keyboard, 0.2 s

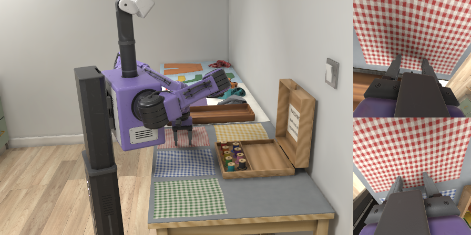R -8 749 1718, 0 100 0, 100 0 1, 56. L -15 749 1908, 0 100 0, -100 0 -1, 56. Base. Camera 762, -2 34 94, 100 5 0

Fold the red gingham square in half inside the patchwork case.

R> a1 w1 j1 x8 L> a1 s1 x8
